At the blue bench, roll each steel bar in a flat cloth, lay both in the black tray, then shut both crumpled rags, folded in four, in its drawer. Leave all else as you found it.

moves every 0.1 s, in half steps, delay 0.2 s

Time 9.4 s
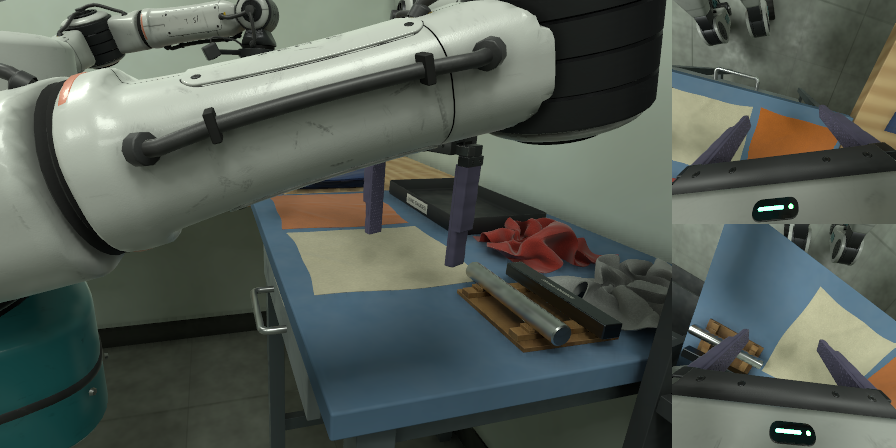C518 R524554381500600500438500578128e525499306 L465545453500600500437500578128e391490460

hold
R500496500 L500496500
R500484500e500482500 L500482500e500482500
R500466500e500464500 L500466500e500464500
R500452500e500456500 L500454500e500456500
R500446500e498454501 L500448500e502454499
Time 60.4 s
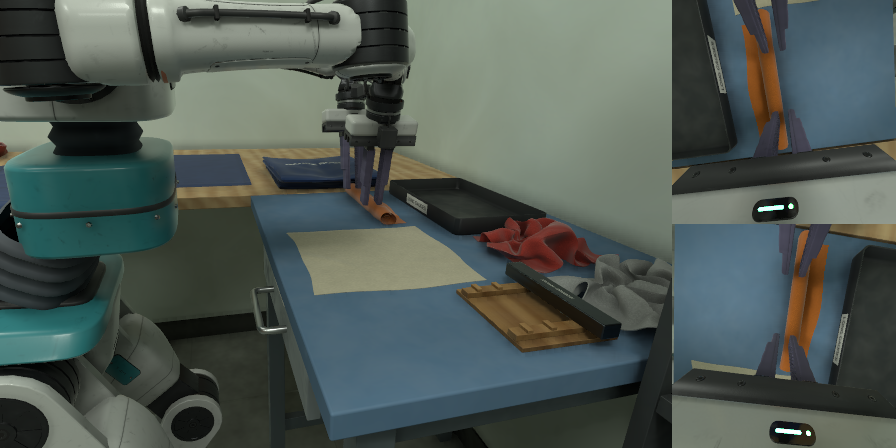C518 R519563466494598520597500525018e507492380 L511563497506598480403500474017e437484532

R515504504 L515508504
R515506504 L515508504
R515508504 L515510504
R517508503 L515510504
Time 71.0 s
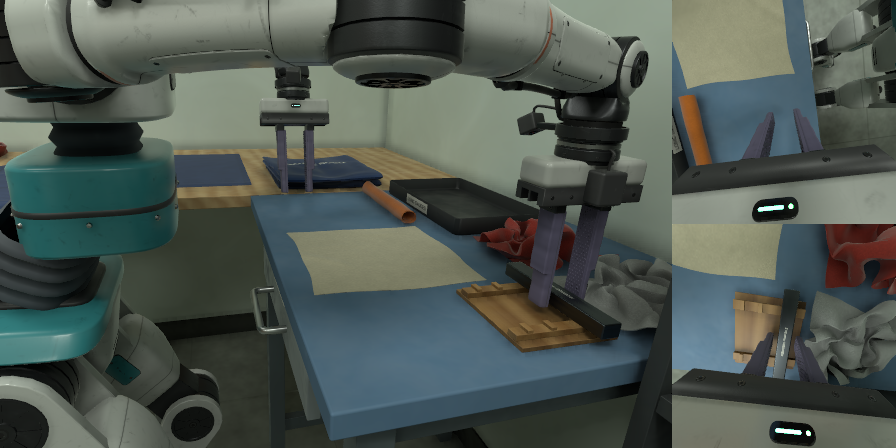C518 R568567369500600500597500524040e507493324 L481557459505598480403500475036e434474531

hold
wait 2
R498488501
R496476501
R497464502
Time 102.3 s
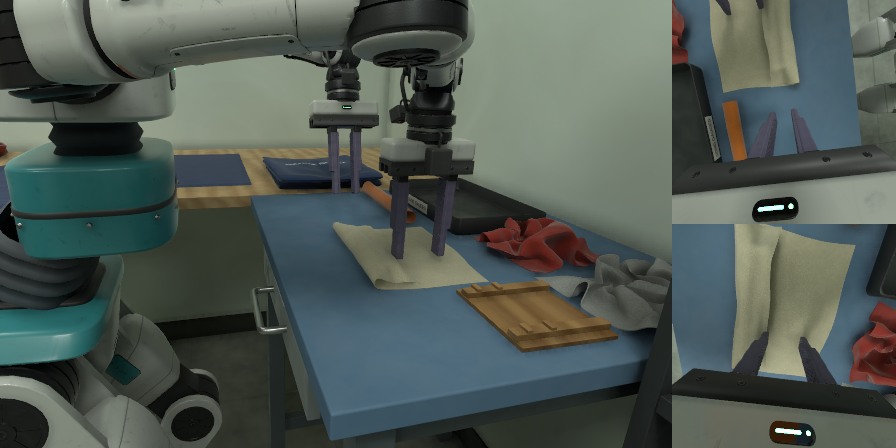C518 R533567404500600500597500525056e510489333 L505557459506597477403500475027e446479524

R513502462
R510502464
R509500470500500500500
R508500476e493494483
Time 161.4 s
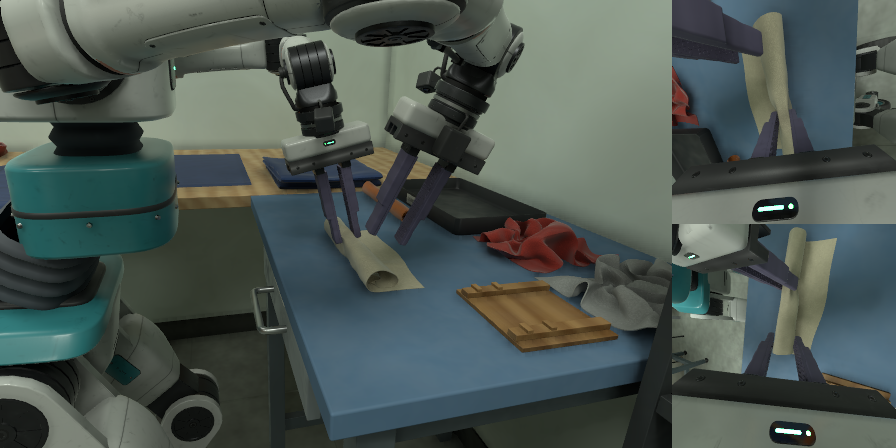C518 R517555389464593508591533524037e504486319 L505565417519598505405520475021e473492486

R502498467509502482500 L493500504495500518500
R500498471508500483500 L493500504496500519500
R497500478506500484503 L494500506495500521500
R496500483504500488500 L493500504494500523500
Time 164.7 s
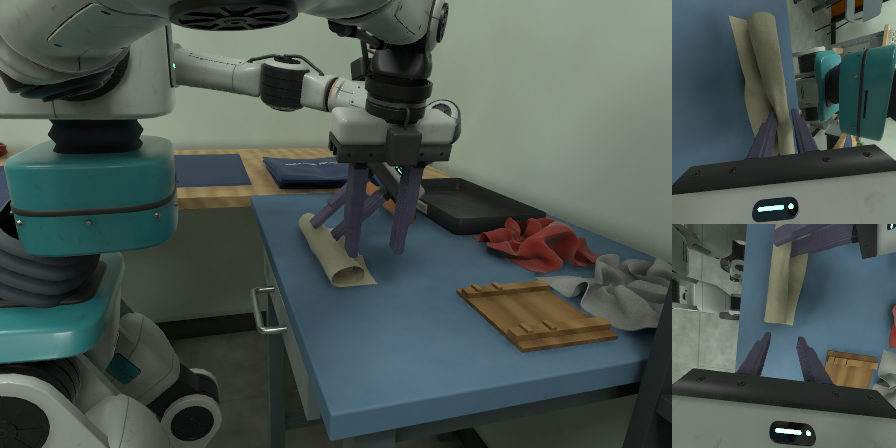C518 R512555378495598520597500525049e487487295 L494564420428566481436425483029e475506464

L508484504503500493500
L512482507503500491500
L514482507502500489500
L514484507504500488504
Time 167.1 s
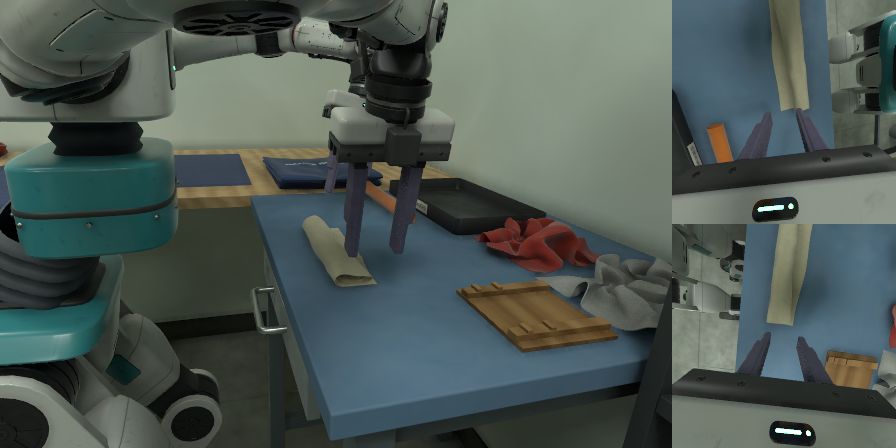C518 R511555380495598518597500525049e489487297 L503554447484597484405480475045e460481510

R485504534493500497500 L490502521500500483500
R484504537493500497509 L490502521500500483500
R484504537492500498500 L490504521499500481500
R484504537492500498500 L491504518499500481500
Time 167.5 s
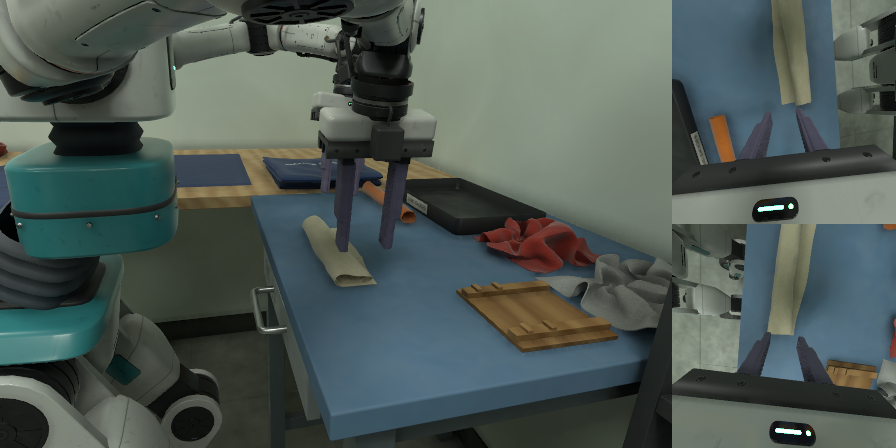C518 R508556386496599514597500525055e495485304 L501555450495599484404491475045e453479518

R483506543493500497500 L490504517500500483500
R482508548493500497503e531482561 L488504515502500482500
R483508553492500498500e532480572 L487506516502500482500
R482508556492500498500e530486576 L487506516501500480497
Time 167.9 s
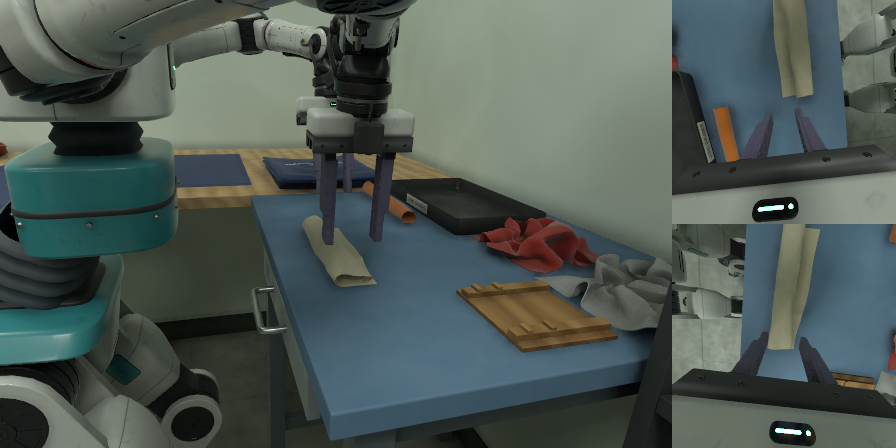C518 R504557395498600508597500525061e502482317 L499556455509598484403505475042e446479525

R481510554493500497500e524490575 L487504513503500479500
R483510550494500499500e518490570 L486504512504500481500
R487510538496500498500e512498554 L488504508503500483500
R491512526e508504533 L491504504501502487500
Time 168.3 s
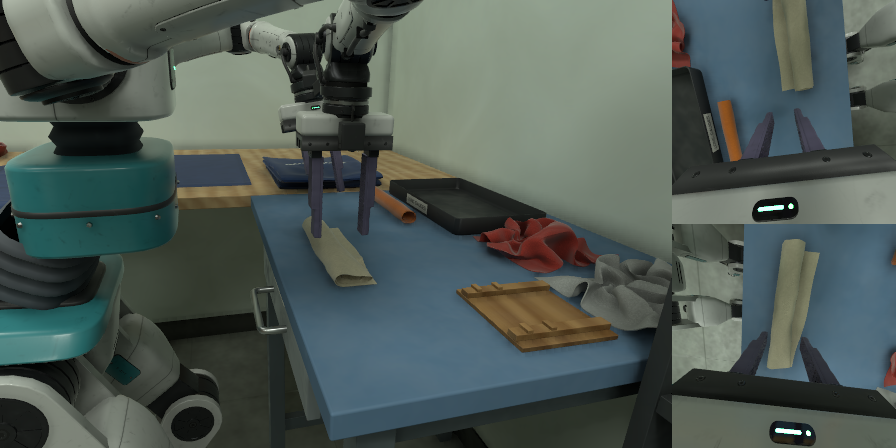C518 R500559407500600502597500525061e508479334 L496557458524596486405520475039e439479530

R496516512500500500500e504504517 L493502500502502489500
R499518503e503508505 L495502496502500492500e498492497
R500520500 L497502495503500493500
R500520500 L497502495501500494500
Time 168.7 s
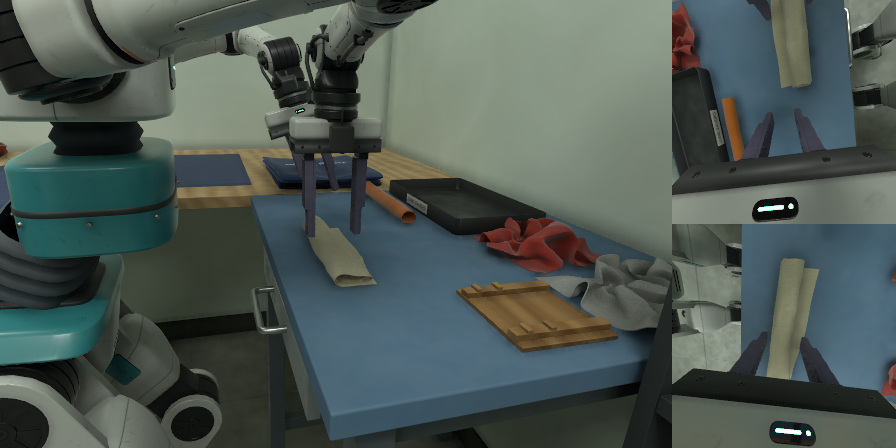C518 R499563411500600500597500525061e509480339 L494558458534593487408531476039e436479532

R500518500 L497502495502500496500
R500514500 L499502496501500497500
hold
R500502500 L500500500
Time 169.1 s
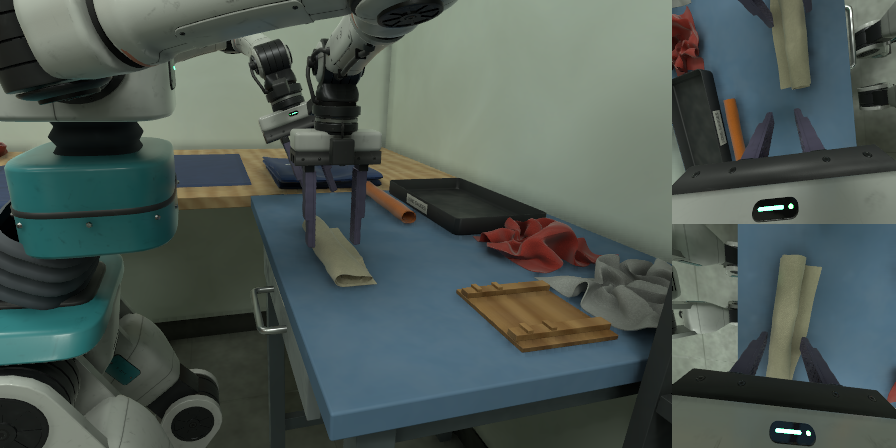C518 R499566411500600500597500525061e510482339 L493558457537592488409534476039e437478531

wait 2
R500500500500500500497
hold
R500500500500500500491
hold
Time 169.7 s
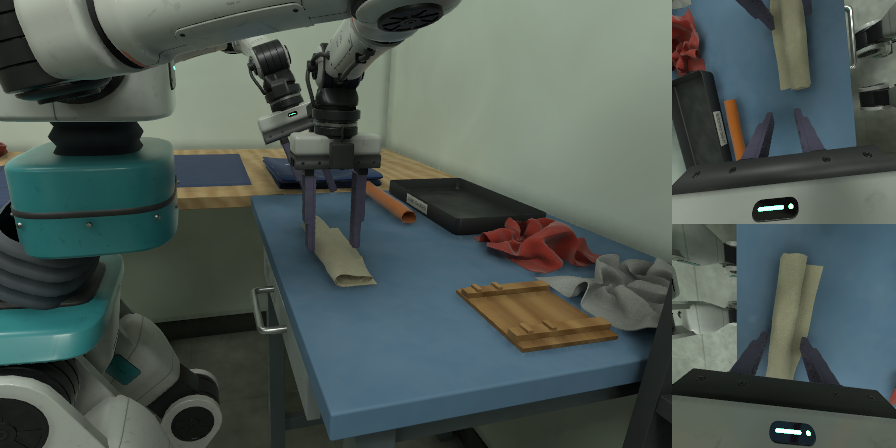C518 R499567411500600500597500525061e510482339 L494558457538592488409534476039e437478531

hold
hold
R500500500500500500492
hold
R500500500500500500489
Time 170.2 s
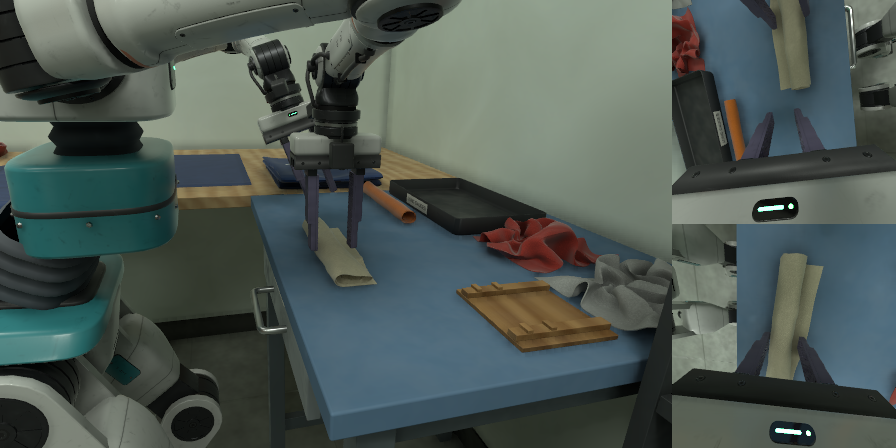C518 R499567411500600500597500525044e510482339 L494558457538592488409534476039e437478531

hold
hold
R500500500500500500490
R500500500500500500490
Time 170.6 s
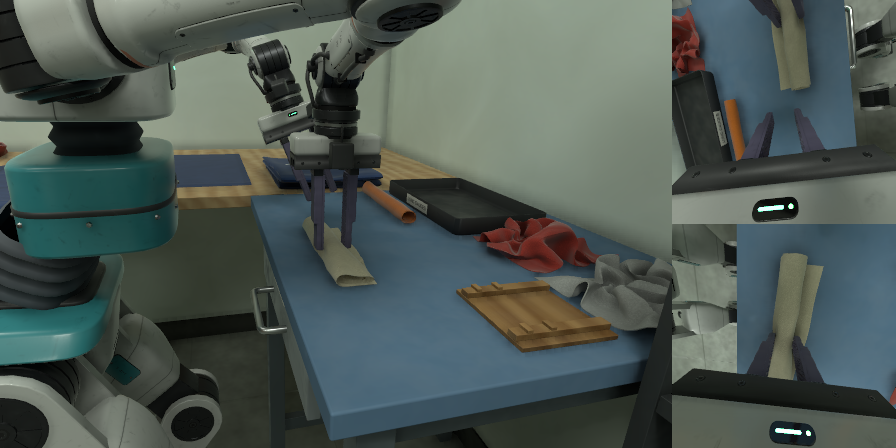C518 R499567411500600500597500525033e510482339 L494558457538592488409534476039e437478531

R500502500500500500490
R500502500500500500490
R500502500500500500490
hold
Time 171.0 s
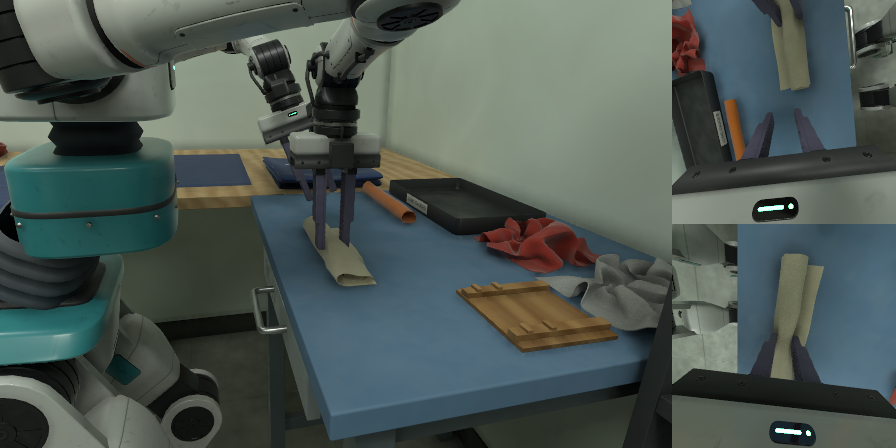C518 R499567411500600500597500526027e510482339 L494558457538592488409534476039e437478531

hold
R503502501499500506500 L500500493503498498500
R503500501496500512500 L500502486506498494500
R503500501495500518500 L499502481507498493500
R504498502496500519500 L498504479507498493500
R506498501496502522500 L499502477508498490500
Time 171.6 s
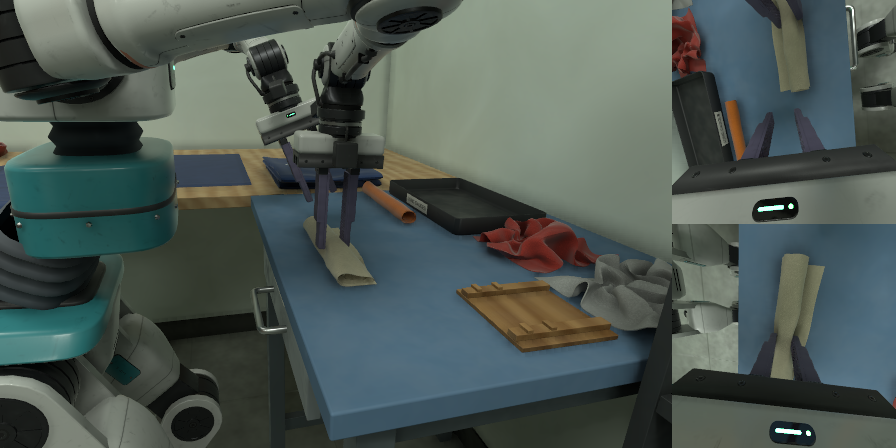C518 R499567411493600498596507526027e510484340 L493558455540591491410537476039e441478528

R506498501494500523500 L499502474508498490500
R506496501494500523500 L499502474508498490500
R504496502494500523500 L501502473508498490500
R504498502494500523500 L501502473508498490500
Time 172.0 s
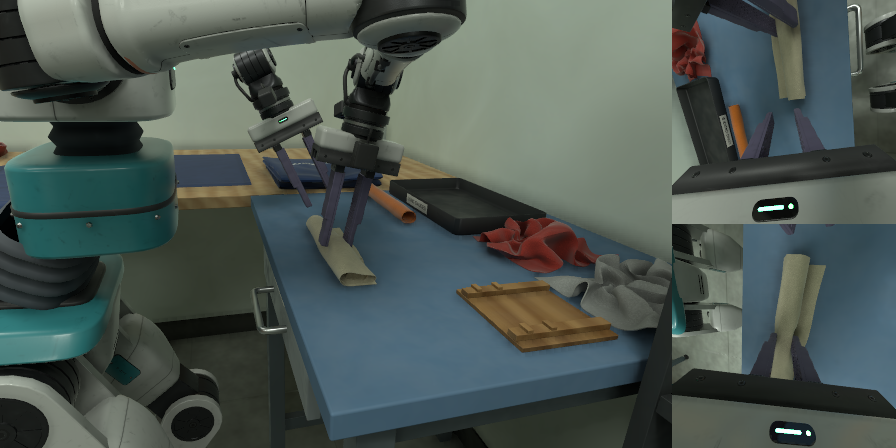C518 R500566412476597494594525525027e511488343 L493559450547588497414545477039e449477521

R506498501494500523500 L501502473507496493503
R506498501492500524500 L503500472507496493500
R507498503492500524500 L506498469507498493500
R508498502493500526500 L506498469508496494500e536490442
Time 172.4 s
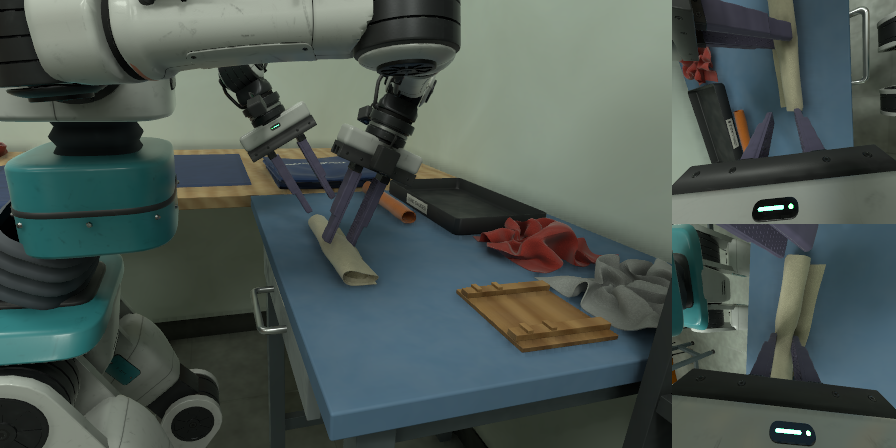C518 R501566412458590489587543523027e512492348 L493559444552585503417552478039e458476511

R508498502493500526500 L506498467507496496500
R508498502492500527500 L508498466507496496500
R508498502492500527500 L506498467507496496500
R507500503494500523500 L506498467507496496500
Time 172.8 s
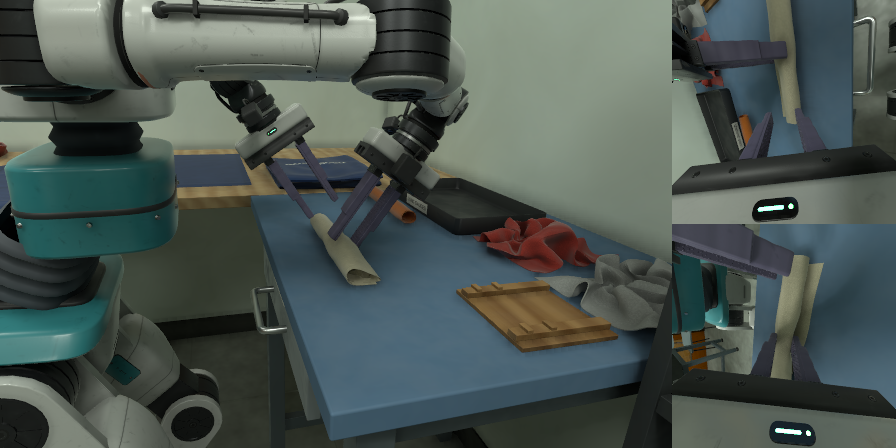C518 R503565412438577484574564520027e512499357 L495558436556582510421557479042e465475498

R507498503495500518500 L506498467506498494500
R506498501495500513500 L506498469504498495500
R503498501497500509500 L507498474502498496500
L505500475502500496500
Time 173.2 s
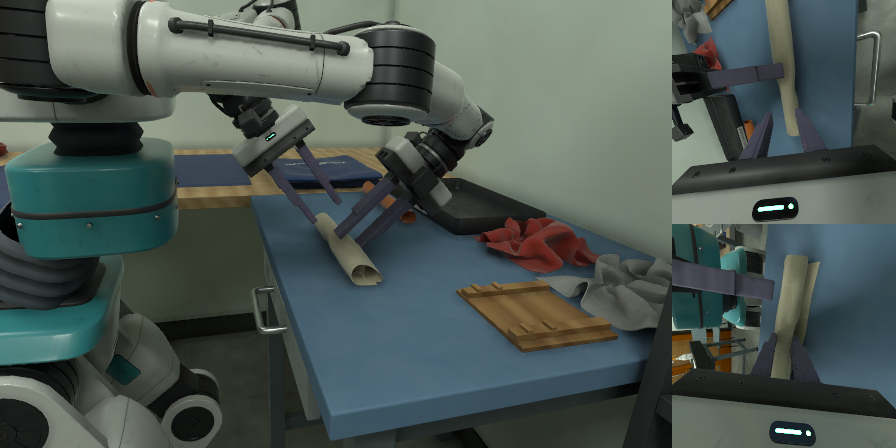C518 R504565413428567481565574517027e511504366 L496558430559580515423560480042e470475487

L505504475502500496500
L503506476501500497500
L504508478499502496500
L503508483
